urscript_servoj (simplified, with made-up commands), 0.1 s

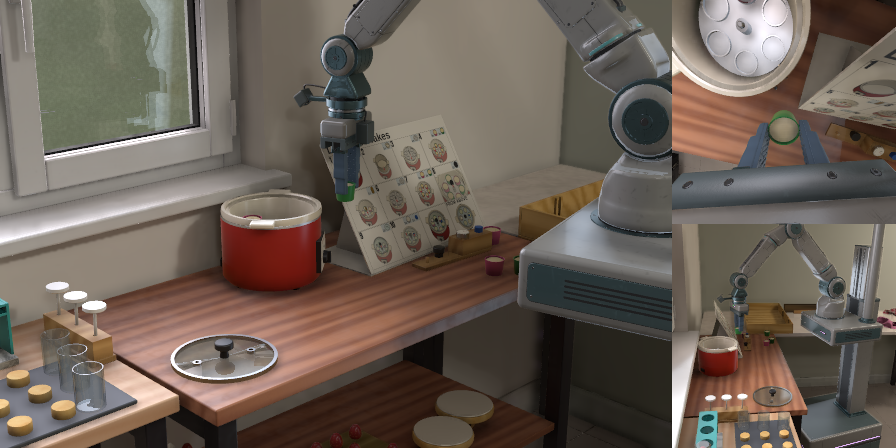R joints -1 36 2 102 -2 42 -3, 575 26 857, 0 0 -100, 13 -99 0, 34. Torso joints 483. Base. Camera -368 1485 1343, 53 -79 -31, -83 -55 -1
servoj([-0.0180, 0.6323, 0.0415, 1.7834, -0.0331, 0.7265, -0.0586])
rq_move(176)
set_torso([0.483])
set_base([0.000, 0.000, 0.0000])

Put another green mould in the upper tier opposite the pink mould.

servoj([-0.1079, 0.7122, 0.0143, 1.6129, -0.0093, 0.8158, 0.0949])
rq_move(181)
set_base([0.000, 0.000, 0.0004])
